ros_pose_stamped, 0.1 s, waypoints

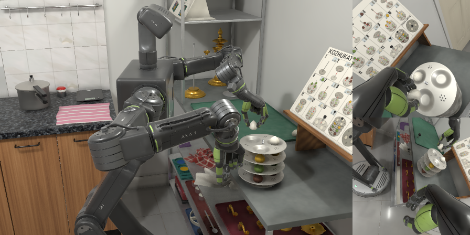R 279 -379 223, -7 -22 -97, 26 94 -23, 18, tips 15 31 124, 23 63 126, 6 63 125, -10 40 66, -21 39 60. L 409 23 225, 2 1 -100, -100 4 -2, 22, tips 15 -28 124, 23 -63 125, 7 -66 125, -10 -43 56, -22 -42 51. Base. Camera 238 -1361 800, -8 92 -37, 100 8 -1
right_pose: {position: {x: 0.2787, y: -0.3792, z: 0.2228}, orientation: {x: -0.133, y: -0.984, z: 0.113, w: 0.019}}
right_gripper: {position: 0.0177}
right_thumb: {thumb_x: 0.0150, thumb_y: 0.0306, thumb_z: 0.1244}
right_index: {index_x: 0.0233, index_y: 0.0634, index_z: 0.1257}
right_middle: {middle_x: 0.0061, middle_y: 0.0631, middle_z: 0.1253}
right_ring: {ring_x: -0.0101, ring_y: 0.0404, ring_z: 0.0660}
right_little: {little_x: -0.0211, little_y: 0.0390, little_z: 0.0597}
left_pose: {position: {x: 0.4093, y: 0.0227, z: 0.2245}, orientation: {x: -0.691, y: 0.722, z: -0.004, w: 0.009}}
left_gripper: {position: 0.0219}
left_thumb: {thumb_x: 0.0147, thumb_y: -0.0279, thumb_z: 0.1245}
left_index: {index_x: 0.0232, index_y: -0.0635, index_z: 0.1252}
left_middle: {middle_x: 0.0065, middle_y: -0.0659, middle_z: 0.1251}
left_ring: {ring_x: -0.0098, ring_y: -0.0427, ring_z: 0.0561}
left_little: {little_x: -0.0220, little_y: -0.0419, little_z: 0.0508}
base: {forward: 0.0000, left: 0.0000, turn_left: 0.000}

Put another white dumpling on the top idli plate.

right_pose: {position: {x: 0.2788, y: -0.3792, z: 0.2226}, orientation: {x: -0.132, y: -0.984, z: 0.116, w: 0.018}}
right_gripper: {position: 0.0175}
right_thumb: {thumb_x: 0.0149, thumb_y: 0.0315, thumb_z: 0.1244}
right_index: {index_x: 0.0232, index_y: 0.0637, index_z: 0.1248}
right_middle: {middle_x: 0.0060, middle_y: 0.0628, middle_z: 0.1251}
right_ring: {ring_x: -0.0102, ring_y: 0.0407, ring_z: 0.0659}
right_little: {little_x: -0.0208, little_y: 0.0390, little_z: 0.0596}
left_pose: {position: {x: 0.4096, y: 0.0187, z: 0.1785}, orientation: {x: -0.695, y: 0.719, z: -0.004, w: 0.009}}
left_gripper: {position: 0.0082}
left_thumb: {thumb_x: 0.0161, thumb_y: -0.0389, thumb_z: 0.1220}
left_index: {index_x: 0.0223, index_y: -0.0569, index_z: 0.1233}
left_middle: {middle_x: 0.0062, middle_y: -0.0615, middle_z: 0.1229}
left_ring: {ring_x: -0.0099, ring_y: -0.0425, ring_z: 0.0560}
left_little: {little_x: -0.0215, little_y: -0.0415, little_z: 0.0511}
base: {forward: 0.0000, left: 0.0002, turn_left: 0.000}
